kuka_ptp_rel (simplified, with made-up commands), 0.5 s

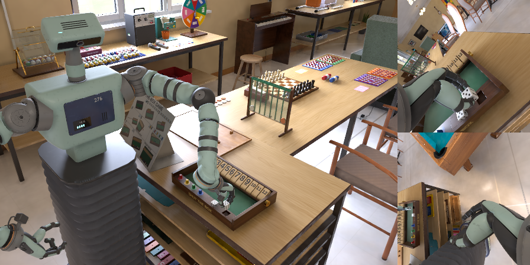R joints 32 79 -32 95 148 -84 88, 420 -294 261, -33 91 -27, 53 -6 -85, 28, tips 13 11 104, 13 67 105, 5 37 62. L joints 87 40 -118 77 -127 91 -59, 512 289 88, -1 0 -100, -2 -100 0, 20, tips 13 -22 104, 20 -54 105, 5 -55 105. Torso joints 332. Base. Camera 1163 -469 973, -63 59 -50, 68 73 1

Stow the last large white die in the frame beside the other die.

R: PTP_REL {A1 -0.01, A2 -0.01, A3 0.00, A4 -0.06, A5 0.03, A6 -0.03, A7 -0.04}
R: GRIP(28.5)
L: PTP_REL {A1 -1.56, A2 -1.50, A3 0.04, A4 -2.34, A5 -0.34, A6 -1.24, A7 -0.16}
L: GRIP(4.8)
